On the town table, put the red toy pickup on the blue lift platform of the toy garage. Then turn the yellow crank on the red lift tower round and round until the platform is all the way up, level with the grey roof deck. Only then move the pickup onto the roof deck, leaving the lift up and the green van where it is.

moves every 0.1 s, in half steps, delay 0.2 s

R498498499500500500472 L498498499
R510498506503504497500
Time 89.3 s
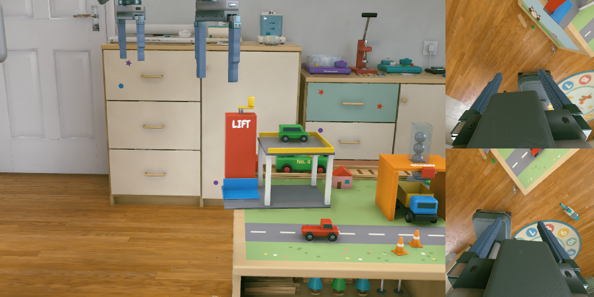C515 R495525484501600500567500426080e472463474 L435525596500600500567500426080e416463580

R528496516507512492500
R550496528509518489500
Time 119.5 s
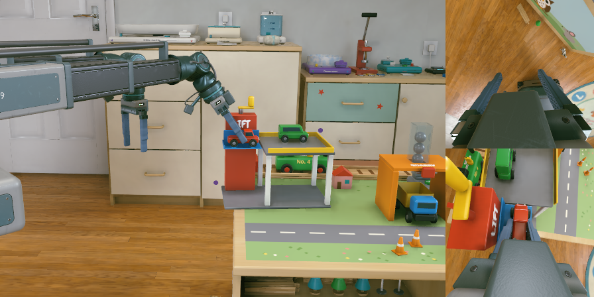C515 R515580582556583502504500400029e466528559 L435591596500600500567500426080e416528580

R501484498501500490500
R511474496500500482500
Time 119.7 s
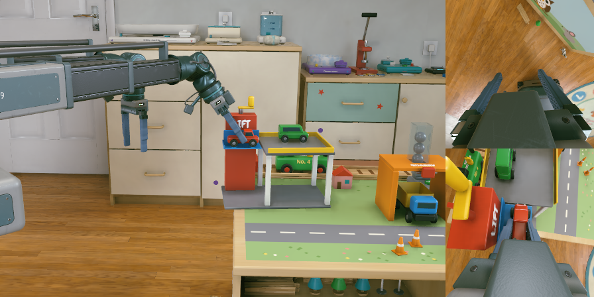C515 R515580582556583502504500400029e466528559 L435591596500600500567500426080e416528580

R543470490500500482500
R578478483501500487500
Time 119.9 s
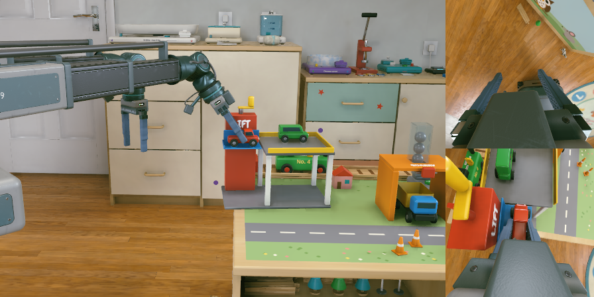C515 R516579582560580502504500400029e464528559 L435591596500600500567500426080e416528580

R596486480501498493500
R599492480
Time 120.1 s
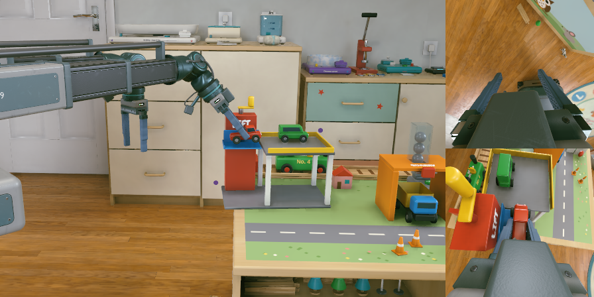C515 R521576581564576502504500400029e469528558 L435591596500600500567500426080e416528580

R601498479502500501500
R596500480500500503500
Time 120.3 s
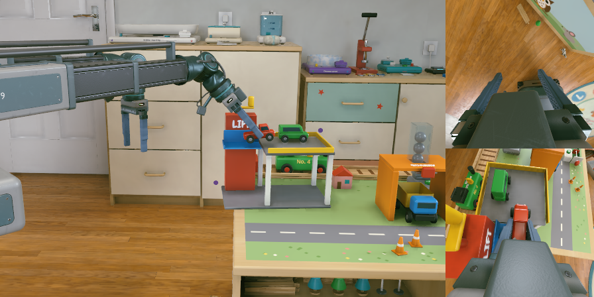C515 R532576579566575503504500400029e477528556 L435591596500600500567500426080e416528580

R573498484
R543496490
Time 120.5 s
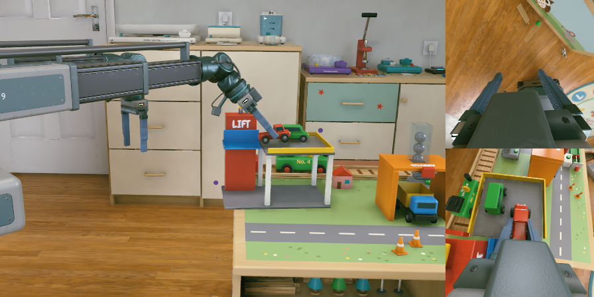C515 R542576576565576503504500400029e487528555 L435591596500600500567500426080e416528580

R520494496
hold
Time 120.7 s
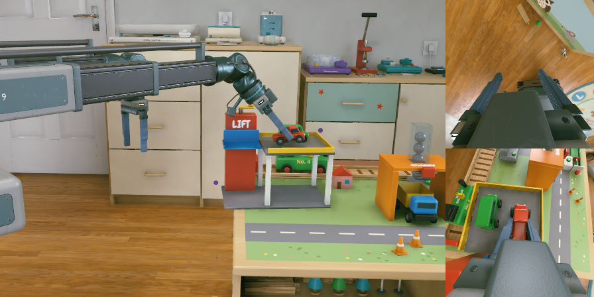C515 R549576575565576503504500400029e492528554 L435591596500600500567500426080e416528580

R498496499
hold
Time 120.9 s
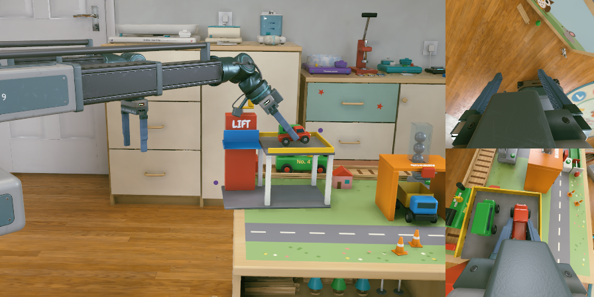C515 R551576575565576503505500400029e493528554 L435591596500600500567500426080e416528580

R498498499502500501500
R498506499501498508500
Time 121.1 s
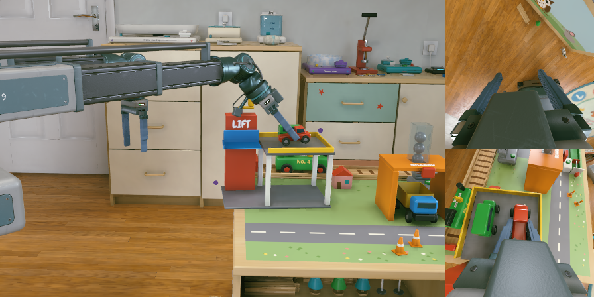C515 R551576575565576503505500400029e493528554 L435591596500600500567500426080e416528580

R498514499499498513500
R498514499498500514500
